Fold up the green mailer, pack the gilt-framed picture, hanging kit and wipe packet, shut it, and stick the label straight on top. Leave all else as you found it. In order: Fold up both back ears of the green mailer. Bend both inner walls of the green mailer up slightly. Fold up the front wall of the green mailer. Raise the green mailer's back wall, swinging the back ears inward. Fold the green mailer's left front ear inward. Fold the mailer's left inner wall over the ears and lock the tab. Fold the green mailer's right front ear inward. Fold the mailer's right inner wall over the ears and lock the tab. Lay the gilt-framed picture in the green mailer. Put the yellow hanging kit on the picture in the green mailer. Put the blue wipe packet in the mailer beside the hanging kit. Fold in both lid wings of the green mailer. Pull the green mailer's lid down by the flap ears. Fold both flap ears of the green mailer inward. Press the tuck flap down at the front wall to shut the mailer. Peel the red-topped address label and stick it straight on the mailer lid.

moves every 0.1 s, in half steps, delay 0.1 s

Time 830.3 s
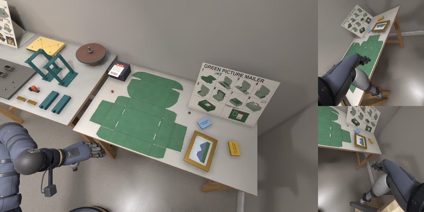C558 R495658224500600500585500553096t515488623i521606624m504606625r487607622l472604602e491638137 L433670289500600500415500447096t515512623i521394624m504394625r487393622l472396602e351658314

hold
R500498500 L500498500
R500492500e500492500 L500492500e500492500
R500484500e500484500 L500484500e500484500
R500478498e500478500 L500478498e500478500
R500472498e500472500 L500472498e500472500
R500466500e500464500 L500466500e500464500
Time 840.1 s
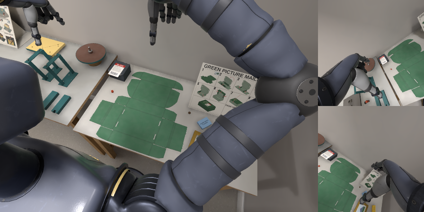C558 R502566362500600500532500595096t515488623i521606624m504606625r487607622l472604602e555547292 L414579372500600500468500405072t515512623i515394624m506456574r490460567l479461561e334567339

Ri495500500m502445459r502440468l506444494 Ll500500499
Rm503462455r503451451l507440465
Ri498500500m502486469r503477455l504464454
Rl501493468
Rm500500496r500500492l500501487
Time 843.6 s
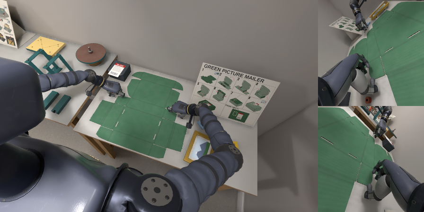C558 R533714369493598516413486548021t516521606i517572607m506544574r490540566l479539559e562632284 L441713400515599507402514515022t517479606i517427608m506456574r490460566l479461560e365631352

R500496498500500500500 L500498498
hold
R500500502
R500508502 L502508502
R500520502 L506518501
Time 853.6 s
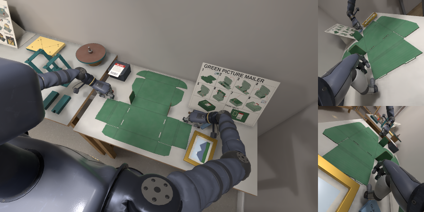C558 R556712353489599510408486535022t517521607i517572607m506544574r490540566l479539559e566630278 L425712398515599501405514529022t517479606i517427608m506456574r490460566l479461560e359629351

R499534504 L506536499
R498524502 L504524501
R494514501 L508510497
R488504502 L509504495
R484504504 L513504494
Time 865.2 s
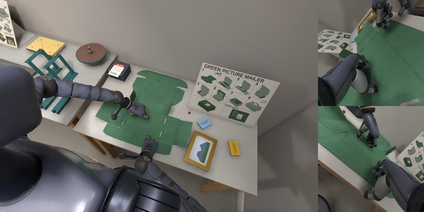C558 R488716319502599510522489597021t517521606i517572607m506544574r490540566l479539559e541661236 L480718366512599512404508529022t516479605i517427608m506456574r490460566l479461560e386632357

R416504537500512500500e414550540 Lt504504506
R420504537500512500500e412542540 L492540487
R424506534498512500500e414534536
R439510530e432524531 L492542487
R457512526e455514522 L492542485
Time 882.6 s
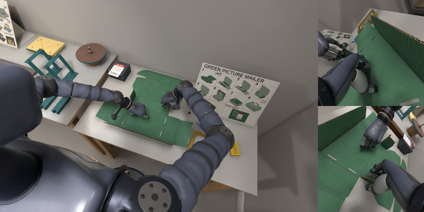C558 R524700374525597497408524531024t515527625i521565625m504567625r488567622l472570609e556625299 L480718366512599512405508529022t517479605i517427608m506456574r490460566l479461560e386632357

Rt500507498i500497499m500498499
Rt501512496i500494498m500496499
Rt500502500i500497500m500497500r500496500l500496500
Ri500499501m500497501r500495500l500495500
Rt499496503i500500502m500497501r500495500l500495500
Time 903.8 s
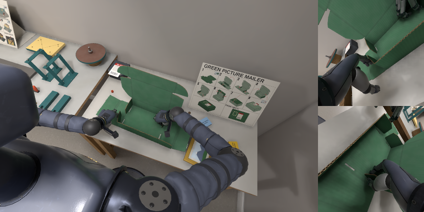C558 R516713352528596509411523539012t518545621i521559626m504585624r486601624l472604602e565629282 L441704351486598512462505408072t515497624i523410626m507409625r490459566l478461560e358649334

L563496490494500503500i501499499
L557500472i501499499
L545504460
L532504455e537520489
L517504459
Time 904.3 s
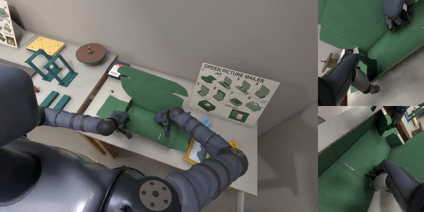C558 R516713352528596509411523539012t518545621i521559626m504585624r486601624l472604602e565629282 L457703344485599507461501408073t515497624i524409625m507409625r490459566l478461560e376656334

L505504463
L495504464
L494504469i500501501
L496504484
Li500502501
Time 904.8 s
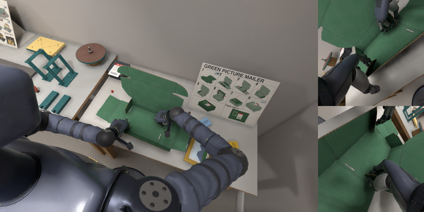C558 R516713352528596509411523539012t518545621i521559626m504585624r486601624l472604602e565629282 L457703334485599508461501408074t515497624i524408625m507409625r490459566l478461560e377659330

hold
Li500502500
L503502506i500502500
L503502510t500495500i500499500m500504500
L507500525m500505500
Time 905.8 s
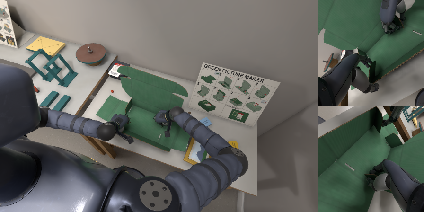C558 R516713352528596509411523539012t518545621i521559626m504585624r486601624l472604602e565629282 L457697343484599507461501408056t515485624i523412626m506417625r490459565l479461558e375654336

L446460550492500487500t500509501i500501500m500497501r500500502l500500502
L420480553491500479500t499519502r500500502l500500502e373442499
Rm503512500r499505499 L404494553489500475500i501494500r500500502e353424483
Rm505512500r498507498 L400498552488500473500l500500501e354410467
Rm505512500r497510497 L402500551486500474500e365396457
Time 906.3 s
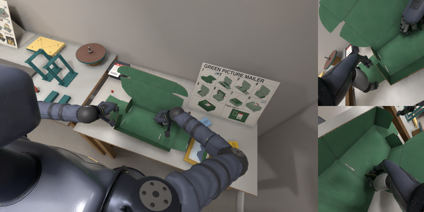C558 R516713352528596508411523539013t518545621i521559626m504586624r486601624l472604602e565629282 L441689354498600501461501408057t515488624i523416626m506417625r490460565l479461559e351642336

Rm505511500r497512496 L402504551486500474500
Rm505511500r496512496 L404518549489500475500
Rm503511500 L407534543491500477500
Rm498507501r502493503 L420556533491500481500
Rm496510501r504490503 L436570523494500487500
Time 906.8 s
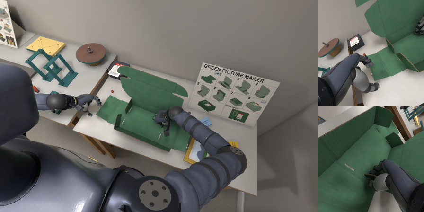C558 R516713352529595506411524539014t518544622i521558626m507588621r483613620l472604602e564629283 L413693365523597491461500408059t515490624i524416625m506416625r490460566l479461560e322614322

Rm495511500 L467552512
Rm494511500r505490503 L491522507498500498500
Rm496511500
Ri500494498m500510500
Rm505507501
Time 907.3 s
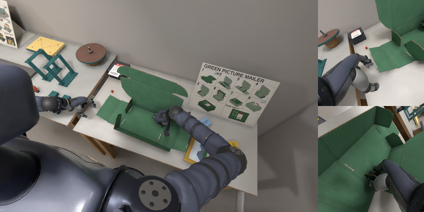C558 R516713352529596507411524539016t518544622i521557626m501593621r483611621l472604602e564629282 L406701367527596489461500408059t515490624i524416625m506416625r490460566l479461560e321614321

hold
Rm504500502 L505502505
Rm505497503
Ri500496499m505495503 L505502505
Rm505495503
Rm505495503
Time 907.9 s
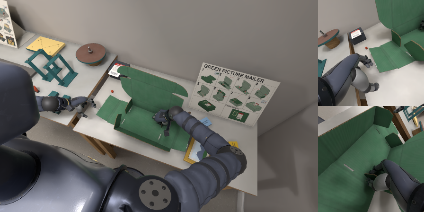C558 R516713353528596508411523539016t519544622i522558626m505591621r485609622l472604602e564629282 L406701367527596489461500408059t515490624i524416625m506416625r490460566l479461560e321614321

hold
Rm503499502
hold
L504502503e498512488
Le497522478
Le497526474
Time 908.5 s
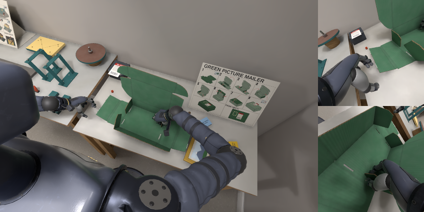C558 R516713353528596507411523539014t519544622i522559626m507588622r485609622l472604602e564629283 L406701367527596489461500408059t515490624i524416625m506416625r490460566l479461560e321616319

Le499526474
Le501528474
Le500530470
Le503536465
Le505540461
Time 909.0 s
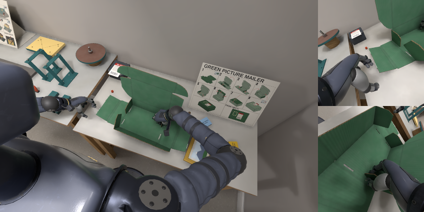C558 R516713353528596507411523539014t519544622i522559626m507589622r485609622l472604602e564629283 L406701367527596489461500408059t515490624i524416625m506416625r490460566l479461560e321624311

Le509544459
Le512548456
Le518552453
L506502503e525556448
Le533560447
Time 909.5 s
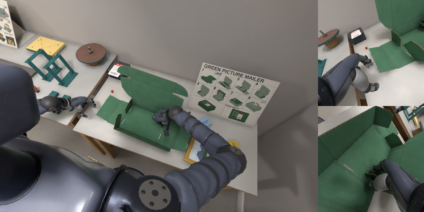C558 R516713353528596507411523539014t519544622i522559626m507589622r485609622l472604602e564629283 L406701367527596489461500408059t515490624i524416625m506416625r490460566l479461560e324634302

Le537560447
Le528542464
hold
hold
L505506505
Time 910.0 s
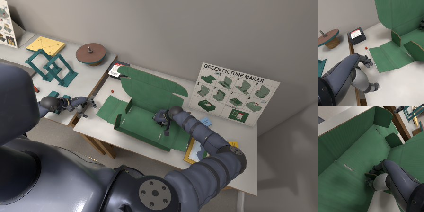C558 R516713353528596507411523539014t519544622i522559626m507589622r485609622l472604602e564629283 L406701367527596489461500408059t515490624i524416625m506416625r490460566l479461560e330646291

L504526503498500498500
L506548501497500496500
L508554501497500492500
L512546502494500487500
L514526500491500481500
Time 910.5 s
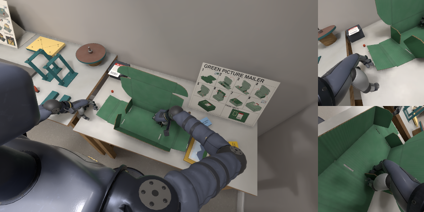C558 R516713353528596507411523539014t519544622i522559626m507589622r485609622l472604602e564629283 L407708366530594487461500408059t515490624i524416625m506416625r490460566l479461560e332647291

L522510495489500475500
Rm497509501 L531504490486502474500i502497501
Ri500497499m495512500r501497501 L539504489489502475500i503496501
Rm495512500 L544510484489502479500i505496501
Rm495511500 L554516479489504481500i507495501
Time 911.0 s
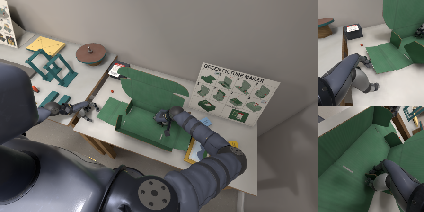C558 R517713353529595508411524539015t518544622i521559626m504590622r486607622l472604602e565629282 L410711366550584481463501407057t515490624i518420625m506416625r490460566l479461560e331646294

Rm498512500 L561516476492506487500i508493501
Rm502511500 L565512475493506493500i509491501
L565502475495508495500i510488501
Rm504502502 L563494474497510494500i511486501
Rm505501502 L559488470503508494500i512483501
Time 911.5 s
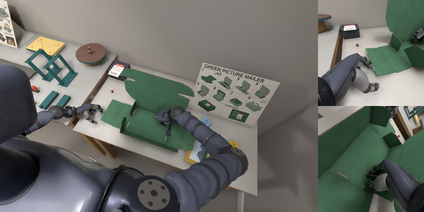C558 R519713353530595508412525540019t515541623i521559626m503592621r488592624l472604602e565629282 L417712363557580480464502407055t515490624i519425624m506416625r490460566l479461560e333649293

Rm505501502 L556488466509504493500i512480501
Rm505505502 L553492461515502490500i511479501
Rm505508501 L535482473524496487500i497502500
R490538487m504510500 L519482477528490484500i493508500
Rm502511500 L517484478528486482500i493509500
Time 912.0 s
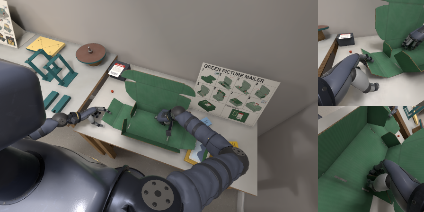C558 R519713353530595508412524540018t516541623i521559626m507589621r488590625l472604602e565629282 L428707356563577491466518408064t515490624i531407625m506416625r490460566l479461560e336651283

Rm498505501 L522488481527486478500
Rm495504501 L524494483527486478500
Rm495503502 L524496485526486480500
R496538488m495502502 L528496482525488478500i499502500
Rr499512499 L536494481527488478500
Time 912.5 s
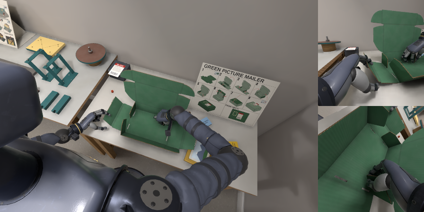C558 R518713353530595508411524540019t516541623i521559626m504591621r488591624l472604602e565629282 L433703351575563520485546412061t515490624i525414625m504415625r490460566l479461560e335650280

R498538488m499503502 L542494480525490478500i498504501m503501501
Rm502504501 L547494478520494483500i497506501
L550496481515500488500i496508501m506502501
L549500489505508495500i495512500m508503501
L544502498498512500500i492514501m510504502
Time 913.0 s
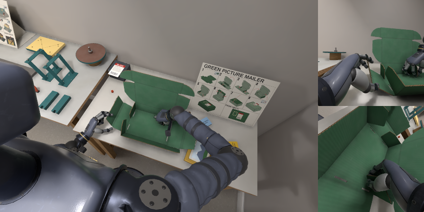C558 R518713353530595508411524539018t516541623i521559626m503590621r488591624l472604602e565629282 L440699348580544541503565424065t515490624i530408625m498414624r490460566l479461560e343657277

L540504511494514503500i489516500m512505502
L535506522490516503500i488516500m512505502
L524504531491514505500i495509499m507505501e497500541
R496538488 L514502530491512507500i498503500m504502500
L514502528491510507500i500495500m500500499
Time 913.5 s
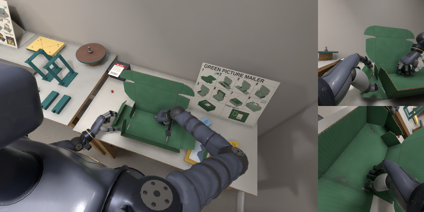C558 R518713353529595508411524540019t516541623i521559626m503591621r489591624l472604602e565629282 L449699351582549531493562422054t515490624i521426625m511418626r490460566l479461560e345659283

L516500528491508507500i502491500m497498499
Li502491500
L505500509
Li501498500m498499500r499500501
hold
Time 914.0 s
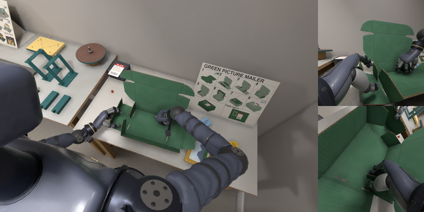C558 R518713353529595508411524540018t516541623i521559626m503591621r489591624l472604602e565629282 L451698354581553525486558420059t515490624i523417625m508417625r490460566l479461560e346659285

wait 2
L501504504
L499504504
hold
Lr501500500
hold
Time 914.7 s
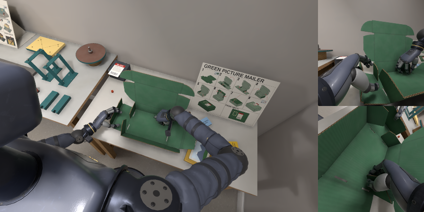C558 R518713353530595508411524540018t516541623i521559626m503591621r489591624l472604602e565629282 L450698354581553525487558420059t515490624i523417625m507416625r490460566l479461560e345659285

hold
L495492491
L487480480r500501500
L475472475
L461470479498500500500
L445474483494500503500
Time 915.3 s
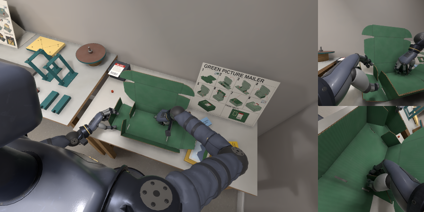C558 R518713353529595508411524540018t516541623i521559626m503591621r489591624l472604602e565629282 L446693349581553525486558420059t515490624i523417625m507416625r490460566l479461560e342656281

L434480489489498508500r499500500
L431492497482498515500
L438506504474496520500r500499500
L447516509470496520500
L453522510470498518500e566528405
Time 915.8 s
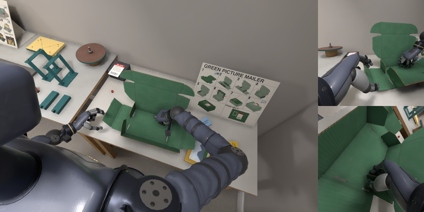C558 R518713353530595508411524540018t516541623i521559626m503591621r489591624l472604602e565629282 L427692346572567515482540410059t515490624i523416625m507416625r490460566l479461560e336647263

L464532517468502518500e566536447
L475542523466502517500e551540491
L486546528466504515500e534538526
L492544529468504514500e520532542
L497528521479502509500e510518533
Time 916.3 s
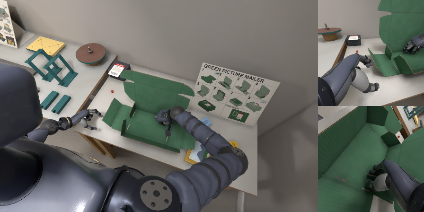C558 R518713353530595508411524540018t516541623i521559626m503591621r489591624l472604602e565629282 L421701349563577494476512404059t515490624i523416625m507416625r490460566l479461560e346655259

L499512510
hold
hold
hold
L520518501496504503500
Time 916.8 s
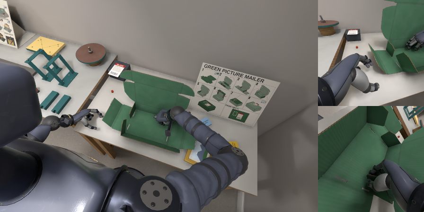C558 R518713353530595508411524540018t516541623i521559626m503591621r489591624l472604602e565629282 L420703350561578489476506403059t515490624i523416625m507416625r490460566l479461560e348657263

L536534497492506503500
L540538499492506503500
L536534499494504503500
L530528498496502501500
L524522499498502500500
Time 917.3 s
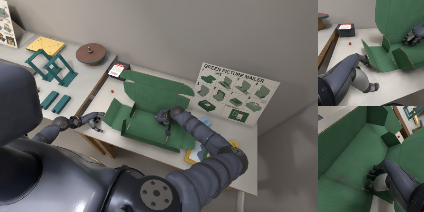C558 R518713353529595508411524540018t516541623i521559626m503591621r489591624l472604602e565629282 L429711349559579483471500404059t515490624i523416625m507416625r490460566l479461560e354662266

L518506500500502500500
L514490500504502499500
L511482494508500497500
L513482490511496494500i501499501
L516480486519494493500i501500501
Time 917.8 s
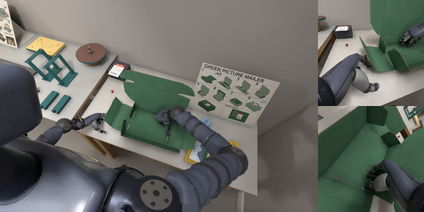C558 R518713353530595508411524540018t516541623i521559626m503591621r489591624l472604602e565629282 L433709347561578487472506404060t515490624i523415625m507416625r490460566l479461560e356661263

L520480483525492491500
L525480478529488488500i502502500
L529484478530484486500
L532488480532484486500i502503500
L532494482532484486500
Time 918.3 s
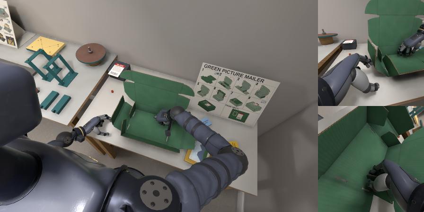C558 R518713353530595508411524540018t516541623i521559626m503591621r489591624l472604602e565629282 L438703342568572512484531406060t515490624i524415626m507416625r490460566l479461560e358658252

L532498484532484486500
L534498483530486486500i500503500
L536500483530486486500
L534500485531488488500
L523502491519492491500
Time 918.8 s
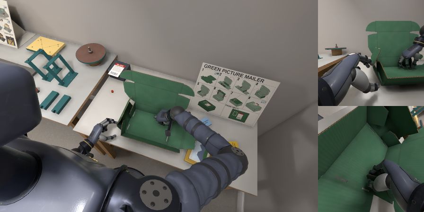C558 R518713353530595508411524540018t516541623i521559626m503591621r489591624l472604602e565629282 L446701338572555542503558419060t515490624i524416626m507416625r490460566l479461560e355658254

hold
hold
hold
L518500500502502500500
L534498498504502497500
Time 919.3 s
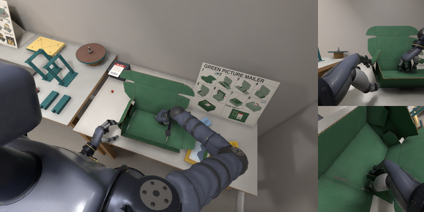C558 R518713353530595508411524540018t516541623i521559626m503591621r489591624l472604602e565629282 L448701337572550547506563423060t515490624i524416626m507416625r490460566l479461560e357659255

L539498503503504496500i500503499
L532498512501508494500
L523498521496510499500
L516498530492510503500i499500500
L514500532492510503500i499499501
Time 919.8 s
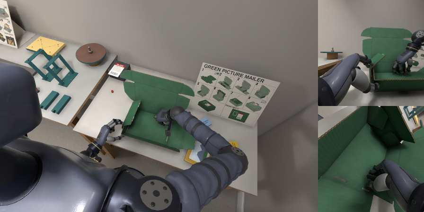C558 R518713353530595508412524540018t516541623i521559626m503591621r489591624l472604602e565629282 L456699338577548543504563423059t515491624i524418625m507416625r490460566l479461560e360662259

L512500533493510505500
L512500533491510505500i500499501
L512498533491508505500
L509500523494504503500t500498500
L506502511m500501500
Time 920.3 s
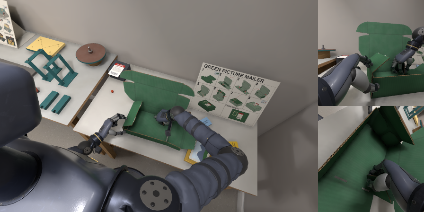C558 R518713353530595508412524540018t516541623i521559626m503591621r489591624l472604602e565629282 L459699345578553533495558418061t515492624i523416626m506416625r490460566l479461560e361664264

hold
Lt500497500i500500499
L503502506500502500500t500498500i500498499m500499500
L509498505504514503500
L512494502509526507500
L513496504505534509500
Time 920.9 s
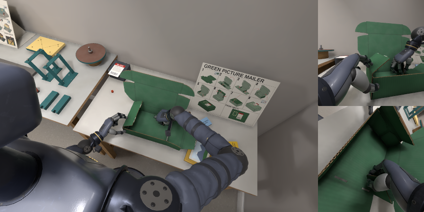C558 R518713353530595508412524540018t516541623i521559626m503591621r489591624l472604602e565629282 L460698345579554529488560421063t515492624i523415625m506414625r490460566l479461560e356664271

L513500506497534508500
L513506508489534510500
L513508508483534512500
L513510510480530515500m499503501
L511512511478526517500t500499501
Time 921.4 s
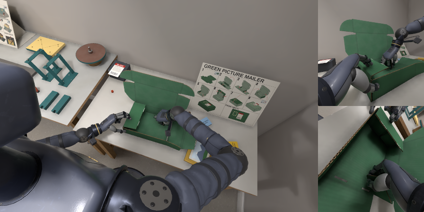C558 R518713353530595508412524540018t516541623i521559626m503591621r489591624l472604602e565629282 L463697344579561504463555425063t515491624i523414625m507412625r490460566l479461560e348660292

L511512511479522521500m499504500
L513510510481518527500t500500501
L515508506488510532500t499500500m499504500
L513508504497504535500t500497500i500504501m499503500l500500499
L508508503501496536500t500488499i500508500m500505499r500500497l500500498
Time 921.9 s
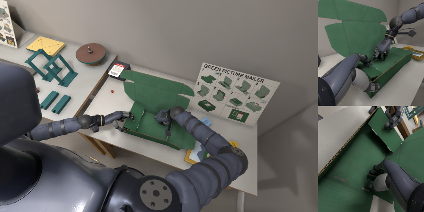C558 R518713353530595508411524540018t516541623i521559626m503591621r489591624l472604602e565629282 L465700345564574481440533427063t515492625i523414625m507414625r490460566l479461560e349659304

L507508505503492538500t501480497i500511499m500509498l501500497
L507508507503490538500r500500497
L507508507505488536500i500507500m499510499r500500497l501499497
L509506507506486533500t499492499i500502500m499507500
L509506509507486535500t499495500i500499501m499504501r499500497l500500498
